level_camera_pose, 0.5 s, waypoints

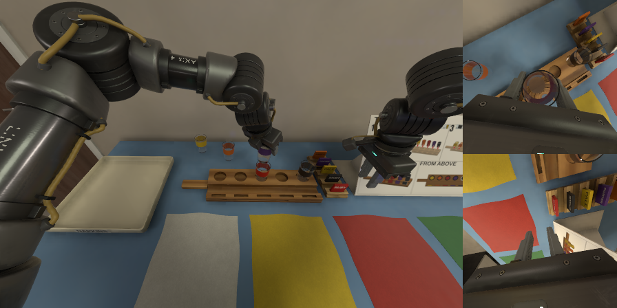R 402 364 282, 18 98 0, 1 0 100, 28. L 124 351 409, 35 87 36, 71 0 -70, 55. Base. Head 0 43. Camera 1346, 0 68 73, 100 0 0
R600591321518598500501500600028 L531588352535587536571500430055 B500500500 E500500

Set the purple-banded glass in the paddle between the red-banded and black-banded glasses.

R600591320 L552594351538586534567500425049 E499500
